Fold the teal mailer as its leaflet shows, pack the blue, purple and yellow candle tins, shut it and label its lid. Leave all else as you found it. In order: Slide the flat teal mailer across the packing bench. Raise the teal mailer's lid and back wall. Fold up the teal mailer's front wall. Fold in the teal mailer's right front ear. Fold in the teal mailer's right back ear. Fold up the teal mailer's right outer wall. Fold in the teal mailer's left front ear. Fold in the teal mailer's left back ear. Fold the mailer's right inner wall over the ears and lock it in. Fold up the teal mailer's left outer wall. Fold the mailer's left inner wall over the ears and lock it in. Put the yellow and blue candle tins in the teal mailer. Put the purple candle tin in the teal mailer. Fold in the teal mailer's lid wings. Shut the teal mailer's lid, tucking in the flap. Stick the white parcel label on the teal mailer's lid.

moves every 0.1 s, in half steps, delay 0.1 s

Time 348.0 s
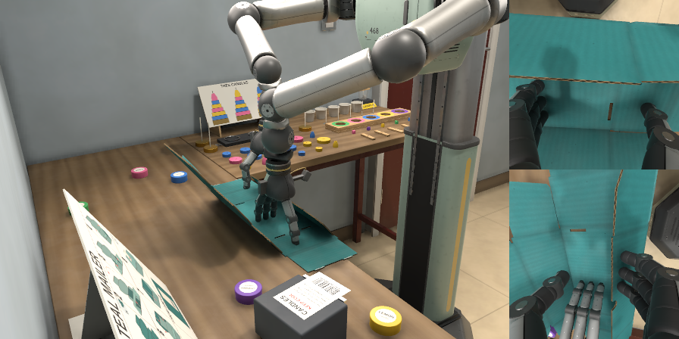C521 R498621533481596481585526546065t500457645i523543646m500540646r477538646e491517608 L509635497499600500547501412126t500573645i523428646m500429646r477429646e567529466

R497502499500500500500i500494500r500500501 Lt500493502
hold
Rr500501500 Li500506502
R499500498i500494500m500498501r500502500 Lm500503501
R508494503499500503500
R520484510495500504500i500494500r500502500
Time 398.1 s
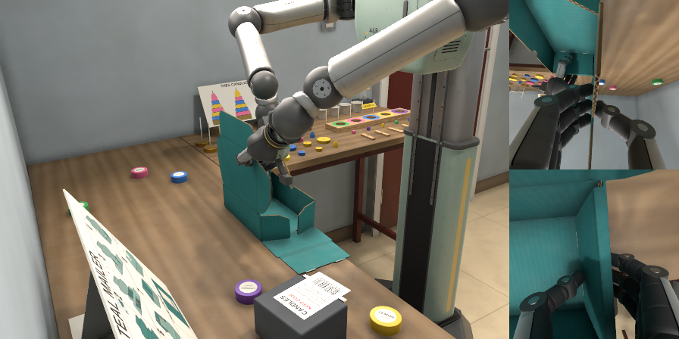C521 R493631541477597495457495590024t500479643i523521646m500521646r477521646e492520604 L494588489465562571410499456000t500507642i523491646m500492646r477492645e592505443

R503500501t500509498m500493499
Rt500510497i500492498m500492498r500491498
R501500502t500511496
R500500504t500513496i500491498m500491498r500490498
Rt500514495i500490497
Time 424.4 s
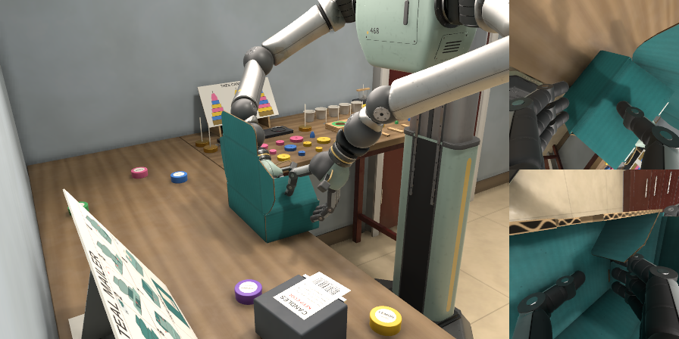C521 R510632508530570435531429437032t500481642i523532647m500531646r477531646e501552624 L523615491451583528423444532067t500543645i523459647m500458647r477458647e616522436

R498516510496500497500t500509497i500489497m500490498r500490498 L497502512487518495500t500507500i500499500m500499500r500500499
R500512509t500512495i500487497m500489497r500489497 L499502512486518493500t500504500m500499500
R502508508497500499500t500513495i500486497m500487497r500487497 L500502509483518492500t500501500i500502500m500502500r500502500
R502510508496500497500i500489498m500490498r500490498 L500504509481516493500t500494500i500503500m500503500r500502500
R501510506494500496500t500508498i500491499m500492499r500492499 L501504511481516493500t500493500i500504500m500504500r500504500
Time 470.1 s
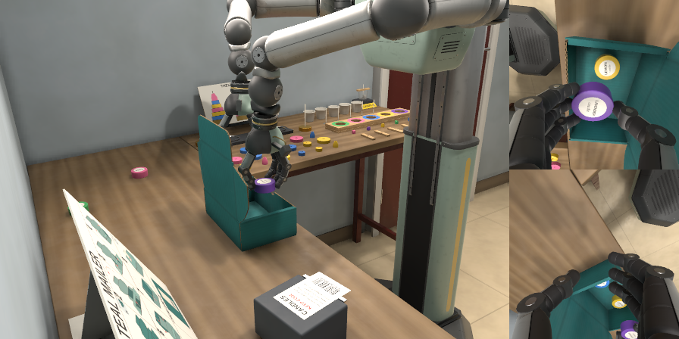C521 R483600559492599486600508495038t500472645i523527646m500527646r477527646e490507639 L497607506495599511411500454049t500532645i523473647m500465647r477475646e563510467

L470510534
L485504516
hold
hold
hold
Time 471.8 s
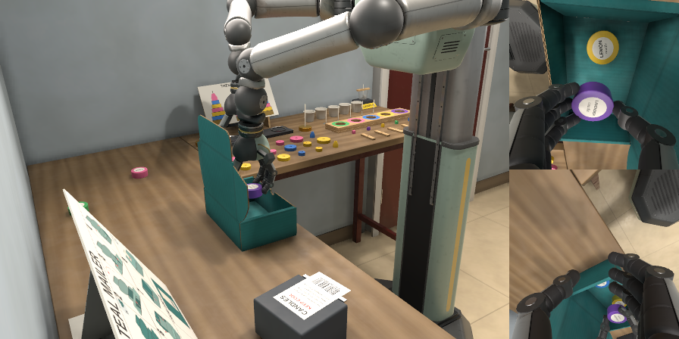C521 R483600559492599486600507495038t500472645i523527646m500527646r477527646e490507639 L491616510495599511411500455049t500532645i523473647m500465647r477475646e558517475

L496566495
L498552496
L501536497
L502520499
L504514500
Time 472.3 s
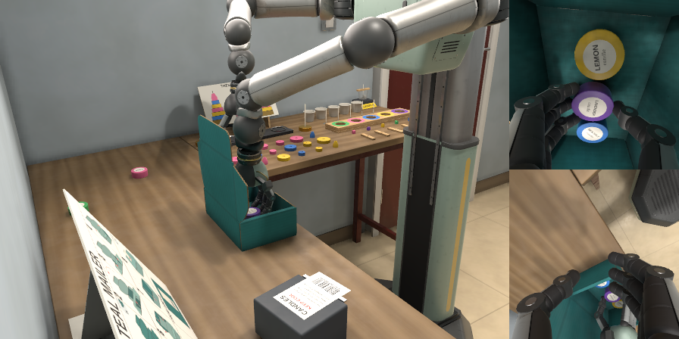C521 R483600559492599486600507495038t500472645i523527646m500527646r477527646e490507639 L490631509495599511411500455049t500532645i523473647m500465647r477475646e556525479

hold
hold
hold
Lt500489497i500505498m500510498r500503499
Lt500496500i500502500m500504500r500501500
Lt500501500i500499500m500499500r500499500
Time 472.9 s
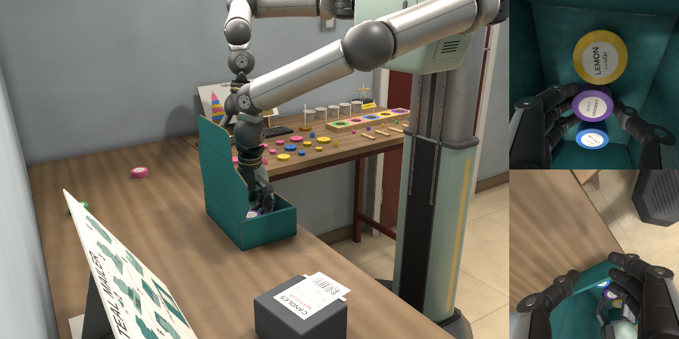C521 R483600559492599486600507495038t500472645i523527646m500527646r477527646e490507639 L490632509495599511411500455049t500532645i523473647m500465647r477476646e556525479

hold
Lt500501500i500499500m500499500r500499500
Li500499500m500499500r500499500
Lt500503500i500497500m500497500r500497500
Lt500506500i500492500m500495500r500491500
Lr500490501
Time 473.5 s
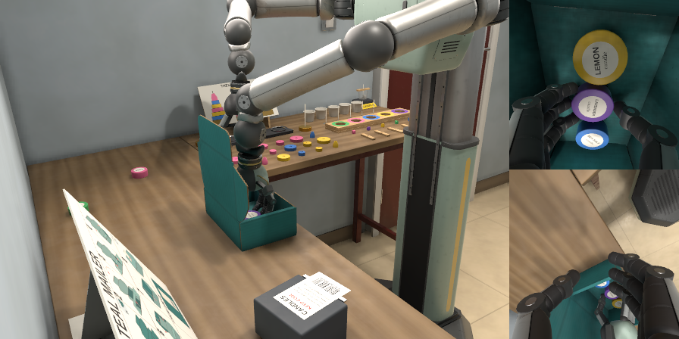C521 R483600559492599486600507495038t500472645i523527646m500527646r477527646e490507639 L490632509495599511411500455057t500536645i523468647m500461647r477471646e556526479

Lt500503500m500499500
Lr500496500
Lm500502500
Lm500503500
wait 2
L502486499
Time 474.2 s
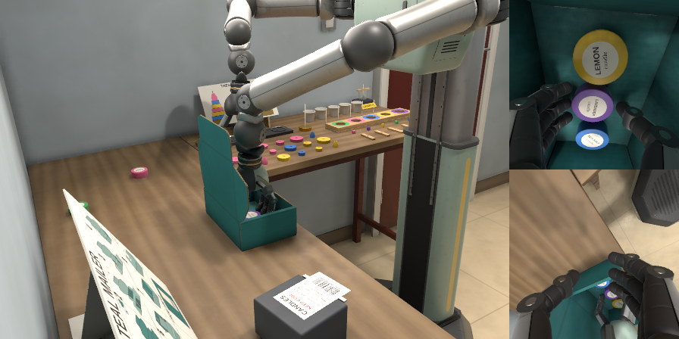C521 R483600559492599486600507495038t500472645i523527646m500527646r477527646e490507639 L490632509495599511411500455059t500539645i523463647m500462647r477463646e556526479

L504470498
L506450499
L510432502
L511420506e502450481
L514418507e503448483
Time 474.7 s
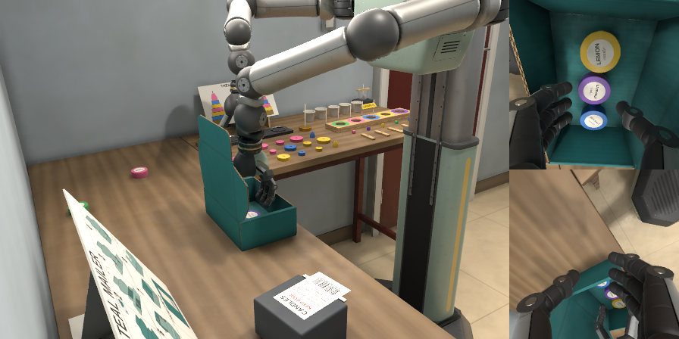C521 R483600559492599486600507495038t500472645i523527646m500527646r477527646e490507639 L491620509494599511411500455059t500539645i523463647m500462647r477463646e557520476

L513432505
L510450502500500500500
L507474501
hold
hold
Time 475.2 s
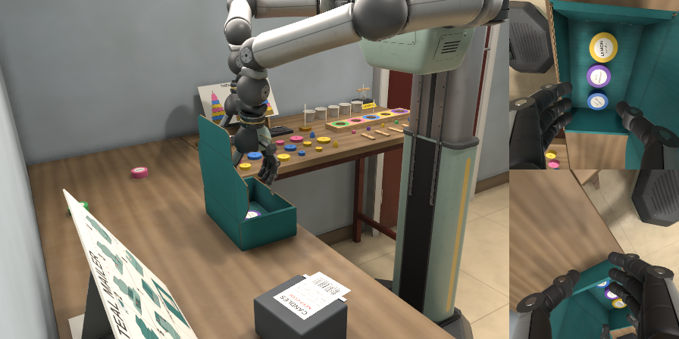C521 R483600559492599486600507495038t500472645i523527646m500527646r477527646e490507639 L493607510494599510411500455059t500539645i523463647m500462647r477463646e559510471

hold
B500501501
B498505511
B495511527
B492516540
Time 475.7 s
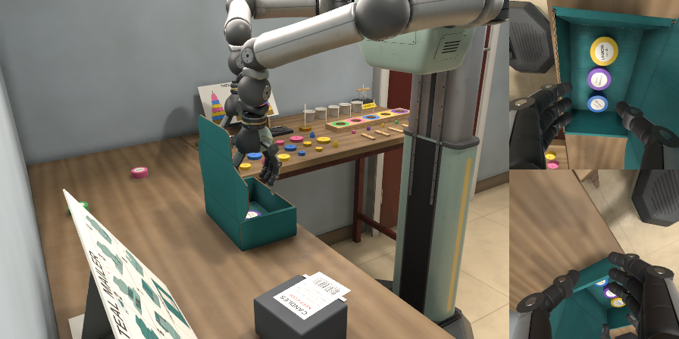C521 R485601554493599485600507498038t500472645i523527646m500527646r477527646e490507633 L496607505494599510412500452059t500539645i523463647m500462647r477463646e565510468

B492516540
B495511528
hold
hold
hold
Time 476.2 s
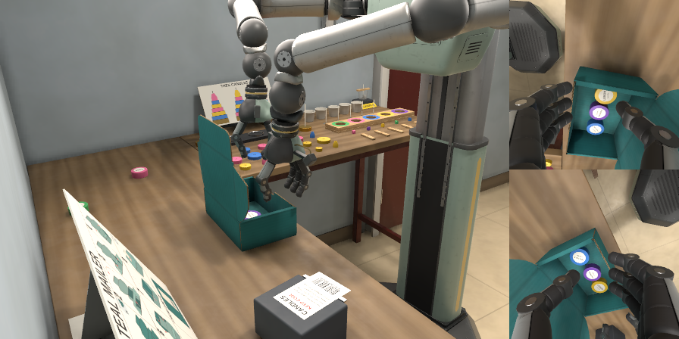C521 R494600537493599485599508507038t500472645i523527646m500527646r477527646e490507619 L510607490493599510417500445059t500539645i523463647m500462647r477463646e579510460

hold
hold
hold
hold
hold
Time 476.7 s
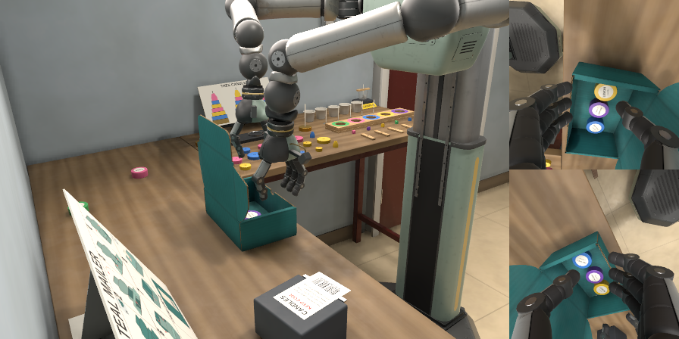C521 R493600539493599485599508507038t500472645i523527646m500527646r477527646e490507619 L508607491493599510417500445059t500539645i523463647m500462647r477463646e579510461

hold
hold
R487482501499490498500t500502499 L500478491501502502500t500499500i500501500m500501499r500501500
R470462501496480497500t500505499i500499500m500499500r500498500 L501454478504506503500t500495499i500503499m500503499r500502500
R450442501496468497500t500502499r500499500 L497428466505508506500t500497500i500503500m500503500r500503500
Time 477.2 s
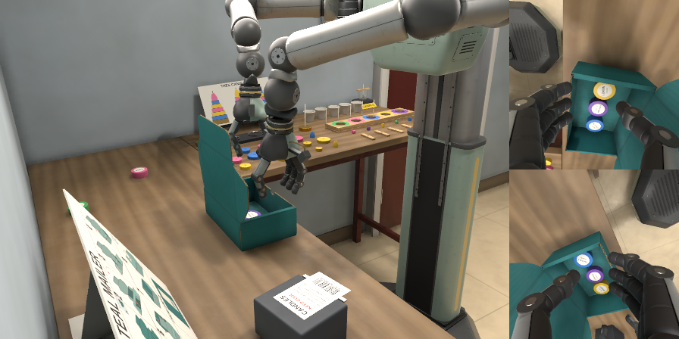C521 R489597540496599483599506513036t500473645i523527646m500527646r477527646e490506622 L507603490492599511416500447057t500538645i523464647m500464646r477464646e580507459

R437432503496460495500t500502500 L496414460506510508500i500501500m500501500r500501500
R428430501495462494500t500506499i500497500m500497500r500497500 L492410455506512508500t500493499i500504500m500504500r500504500
R422438499492474493500t500499500i500498500m500498500r500499500 L488416455507512506500t500497500i500503500m500503500r500503500
R413454494489498492500r500499500 L474436450509506505500t500495500i500505500m500505500r500505500
R412474491489520490500 L460464448510502502500t500496500i500505500m500505500r500505500
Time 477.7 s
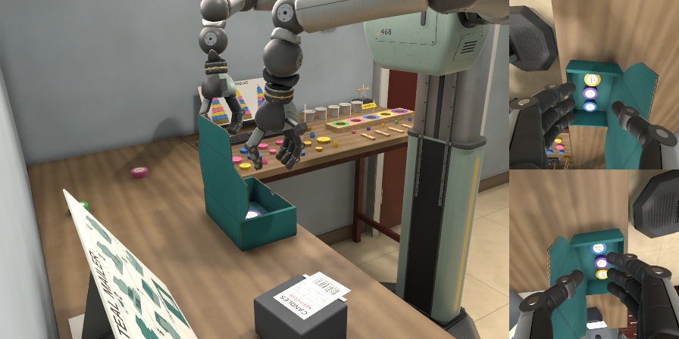C521 R469580539507597477593502536031t500475644i523524646m500525646r477524646e491499624 L503582478487598518411497454047t500532644i523468646m500468647r477468646e585497455

R424488489491526491500 L449484444512500501500t500496500i500505500m500505500r500505500
R446492492493524494500 L447492448513498500500t500496500i500505500m500505500r500505500e438506569
R471494496496514497500 L459494455511498499500t500499500i500501500m500501500r500501500e435510579
L469490468505500502500t500495499i500502499m500503499r500503499
L488490484t500500501i500501500m500501500r500501500
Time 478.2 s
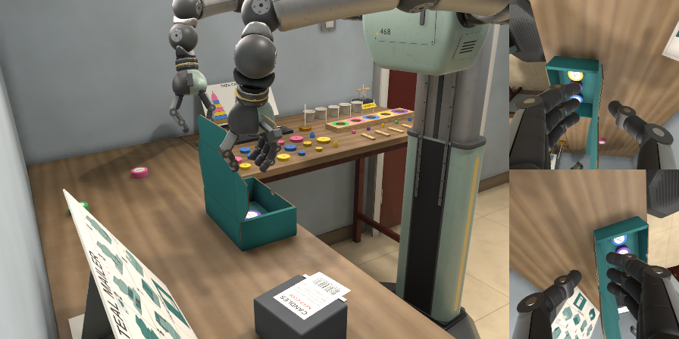C521 R456579537508595471598498521033t500474644i523524646m500524646r477524646e490500621 L490579466488595528411502454037t500528644i523474646m500473646r477474646e572498471

L500494496t500499500
Lt500494499i500504500m500503500r500503500
Lt500500501i500499500m500499500r500499500
Lt500495499i500502500m500503500r500502500
Lt500502500i500499500m500501500r500500501
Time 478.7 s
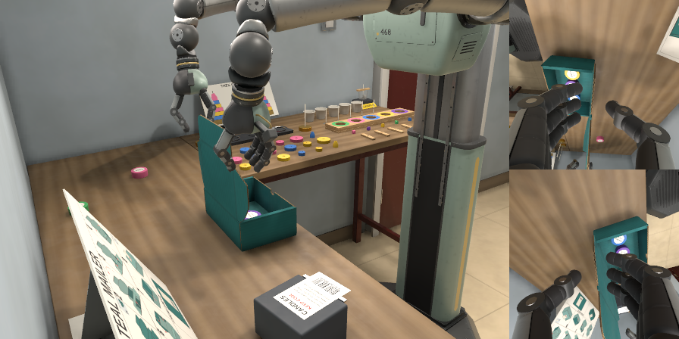C521 R456579537508595471598499521033t500474644i523524646m500524646r477524646e490500621 L489578465487595528411502454033t500525645i523475646m500475646r477475646e570498473

L510500502t500501500m500501500r500501500
R505498497 L512500501
hold
hold
hold
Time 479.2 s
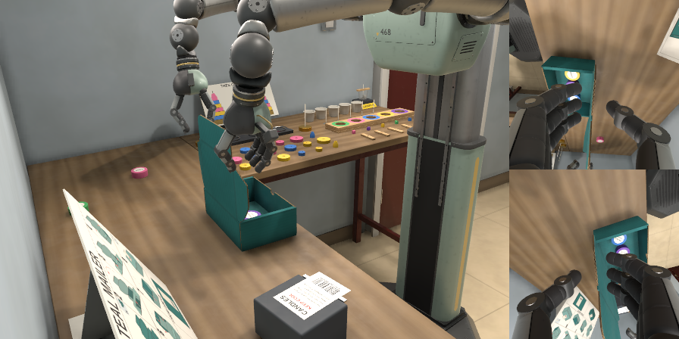C521 R456579537508595471598499521033t500474644i523524646m500524646r477524646e490500621 L490579465487595528411502454032t500525645i523475646m500476646r477476646e571498472

hold
R505512496t500501500i500499500m500499500r500499500 L506514508t500499500i500502500m500501500r500501500
R507528492t500502500 L503528512t500497500i500501500
R507538488t500500501e498514481 L500538513502500499500t500499500
R507538486500498500500t500503500i500497500m500497500r500496500 L500540513t500497500i500503500m500504500r500504500
R507538486t500504500i500496500m500496500r500496500 L500540513t500496500i500504500r500504500
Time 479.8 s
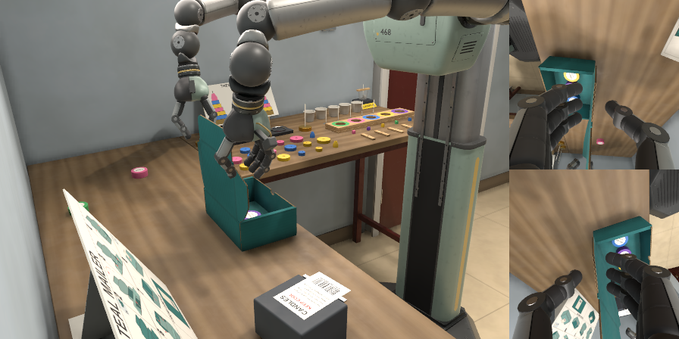C521 R457585535508595471598498521031t500475645i523524646m500524646r477523646e490503618 L489585467488595529411502454029t500524644i523476646m500477646r477477646e569504474

R508536489t500505500m500496500r500496500 L501536511i500504500m500504500r500504500
R509528491t500505500i500496500m500496500r500496500 L503528512t500496500i500504500m500504500r500504500
R506518493t500504500i500496500m500496500r500496500 L504520509t500496500i500504500m500504500r500504500
R505508496t500501500i500499500m500499500r500499500 L507510506t500499500i500500501m500500501r500500501
Rt500504499i500499500m500499500r500499500 Lt500495499i500502500m500502500r500502500
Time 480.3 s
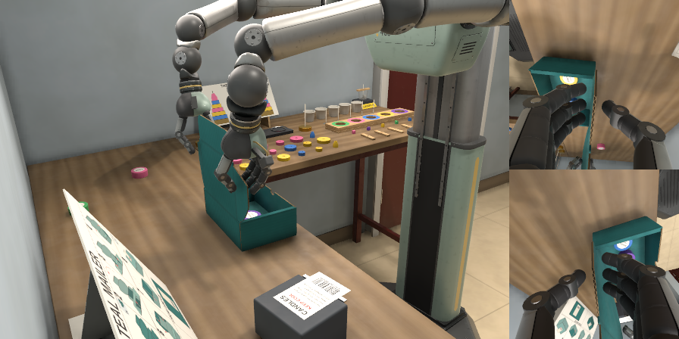C521 R458593533508595471598498522019t500481645i523518646m500518646r477517646e490506616 L487593469488595529411502454018t500519644i523482646m500483646r477483646e568508476

Rt500501500 Lt500500501i500501500m500501500r500501500
Rt500502500 L507498501t500499500
R503498501t500506498i500497499m500497499r500497499 Lt500494498i500504499m500504499r500504499
Rt500510496i500495498m500495498r500494498 Lt500500501i500502500m500501500r500501500
Rt500499501i500499501m500499501r500499501 Lt500501501i500501500
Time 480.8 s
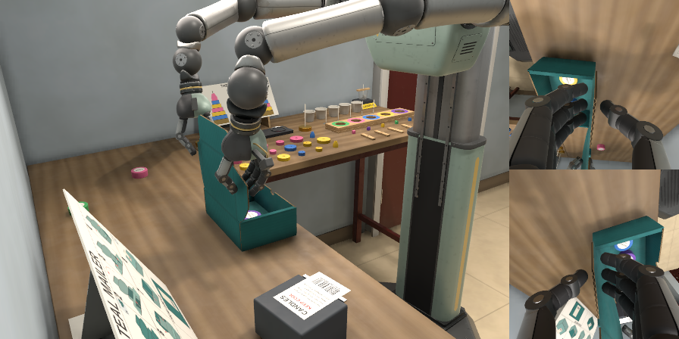C521 R458594533508595471598498522014t500485644i523516646m500516646r477516646e490506616 L487594469488595528411502454013t500515644i523484646m500485646r477485646e568508476

Rt500500501i500500501m500500501r500500501
Rt500495502i500501501m500502501r500502501 Lm500499500r500499500
L509496500
Rt500497501r500501500
hold
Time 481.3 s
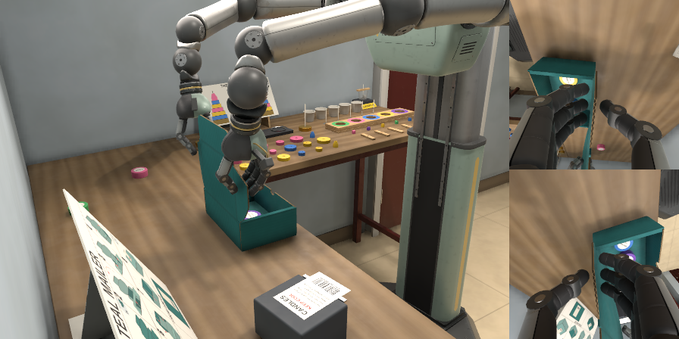C521 R458594533508595471598498522015t500484644i523516646m500516646r477515647e490506616 L488593469488595528411502454015t500517645i523484646m500484646r477484646e568508475

hold
Rt500503500i500497500m500497500r500497500 Lt500496500i500503500m500503500r500503500
Rt500505500i500496500m500496500r500495500 Lt500495500i500504500m500505500r500505500
Ri500496500m500496500r500495500 Lt500495500i500504500
Rt500505500i500496500m500496500r500495500 Lt500495500i500504500m500505500r500505500
Rt500505500i500496500m500496500r500495500 Lt500495500i500504500m500505500r500505500
Rt500505500i500496500m500496500r500495500 Lt500495500i500505500m500505500r500505500
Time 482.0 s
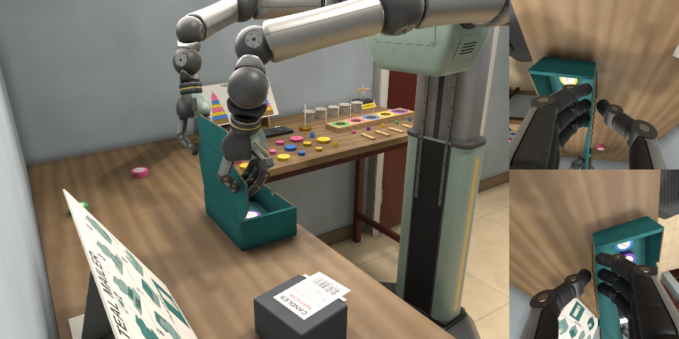C521 R458594533508595471598498522006t500488645i523511646m500512646r477510647e490506616 L488593469488595528411502454004t500511645i523489646m500490647r477490647e568508475

Rt500505500i500496500m500495500r500499500 Lt500495500i500505500m500505500r500505500
Rt500499500i500496500m500495500 Lt500500499i500505500m500501500r500500499
Rt500501499i500499500m500499500r500498499 Lt500493497i500502499m500503499r500503499
Rt500507497i500498499m500498499r500494498 Lt500487493i500504497m500506497r500506497
Rt500514494i500496498m500496498r500492497 Lt500482491i500506496m500508496r500509496
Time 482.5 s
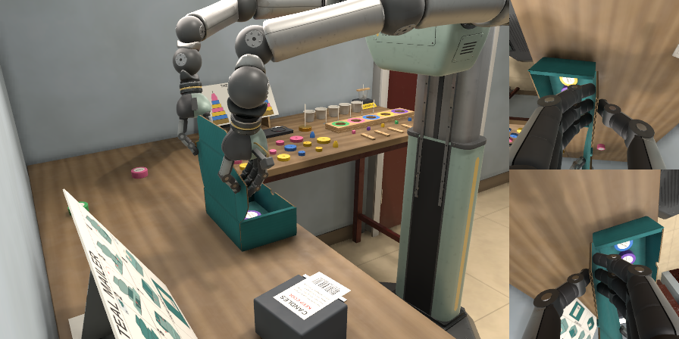C521 R458593533508595471598498522001t500489645i523507647m500508647r477509647e490506616 L488593469488595528411502454000t500510645i523493647m500492647r477492647e568508475

Rt500517492i500493497m500493497r500490496
Rm500493496 Lt500484492i500507497m500508496
Rm500492496r500490496
hold
Ri500492496
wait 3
R504496500
hold
hold
R506496499500508496500 L511498504500492500500
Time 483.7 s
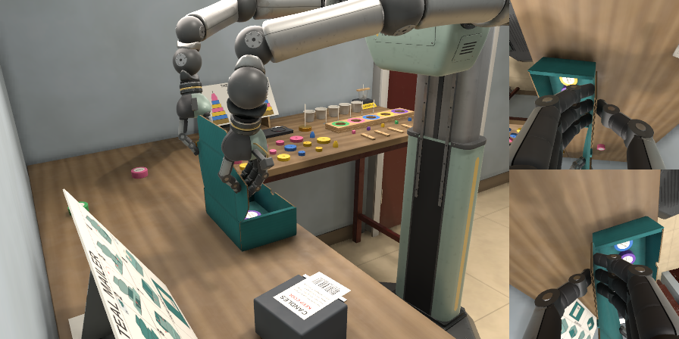C521 R458594533508595471598498522000t500492645i523507646m500508646r477508647e490506616 L488593469488595529411502454000t500508645i523492646m500493646r477493646e568508475

R512496501499518494500 L513498505502482499500
R516498501500526491500 L517500508503474496500
R519498502499532489500 L519500511505466496500
R518498500498536490500 L519498511505464496500
R519498498497538493500 L517498512505464496500
